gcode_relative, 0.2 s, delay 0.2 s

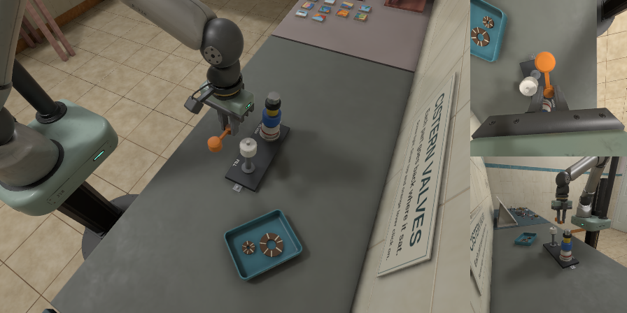R 486 299 171, 0 0 -100, -99 12 0, 20. Camera 712 -33 646, -30 46 -83, 87 49 -4

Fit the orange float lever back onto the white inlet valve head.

G91 G1 X11.7 Y0.0 Z-8.0 A0.0 B-0.3 C1.3 S0.5
